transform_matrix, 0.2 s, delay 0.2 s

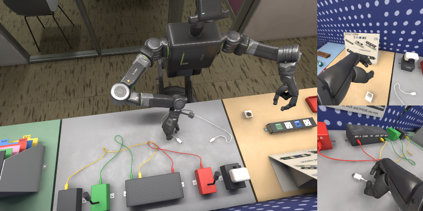R 467 -160 849, 26 22 -94, 66 -75 1, 11, tips 17 27 106, 18 64 108, 6 44 74, -10 40 66, -21 39 60. L 456 300 1135, 28 -33 -90, -77 -64 0, 23, tips 17 -47 122, 21 -85 126, 3 -85 125, -9 -33 67, -19 -34 60. Base. Camera 747 -310 1851, -44 8 -90, 14 99 2
right matrix: 0.707 0.656 0.264 0.467 0.617 -0.755 0.223 -0.160 0.346 0.006 -0.938 0.849; gripper: 0.011; thumb: 0.017 0.027 0.106; index: 0.018 0.064 0.108; middle: 0.006 0.044 0.074; ring: -0.010 0.040 0.066; little: -0.021 0.039 0.060
left matrix: 0.580 -0.765 0.279 0.456 -0.690 -0.644 -0.330 0.300 0.433 -0.002 -0.902 1.135; gripper: 0.023; thumb: 0.017 -0.047 0.122; index: 0.021 -0.085 0.126; middle: 0.003 -0.085 0.125; ring: -0.009 -0.033 0.067; little: -0.019 -0.034 0.060
base: 0.000 0.000 0.000

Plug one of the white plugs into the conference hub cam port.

right matrix: 0.707 0.656 0.265 0.475 0.617 -0.755 0.223 -0.154 0.346 0.006 -0.938 0.840; gripper: 0.010; thumb: 0.017 0.028 0.106; index: 0.018 0.062 0.108; middle: 0.006 0.044 0.075; ring: -0.010 0.041 0.066; little: -0.021 0.039 0.059
left matrix: 0.579 -0.765 0.281 0.456 -0.691 -0.644 -0.329 0.300 0.433 -0.003 -0.902 1.135; index: 0.021 -0.085 0.127; middle: 0.003 -0.086 0.125; little: -0.019 -0.034 0.061
